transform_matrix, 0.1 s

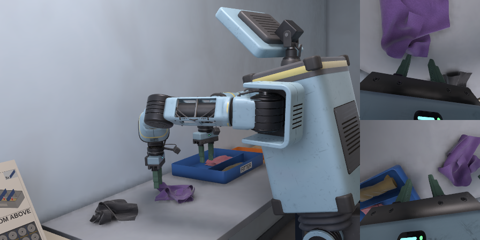R 457 -79 131, 0 0 -100, 18 98 0, 43. L 552 137 66, -1 -1 -100, -47 88 0, 45. Base. Camera -460 1270 534, 61 -78 -14, -79 -61 -5
right matrix: -0.984 0.178 0.001 0.457 0.178 0.984 -0.004 -0.079 -0.002 -0.004 -1.000 0.131; gripper: 0.043
left matrix: -0.885 -0.466 -0.006 0.552 -0.466 0.885 -0.008 0.137 0.009 -0.004 -1.000 0.066; gripper: 0.045
base: 0.000 0.000 0.000

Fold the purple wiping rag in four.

right matrix: -0.982 0.189 0.001 0.452 0.189 0.982 -0.004 -0.082 -0.001 -0.004 -1.000 0.131
left matrix: -0.874 -0.487 0.004 0.561 -0.487 0.873 -0.014 0.126 0.003 -0.014 -1.000 0.058
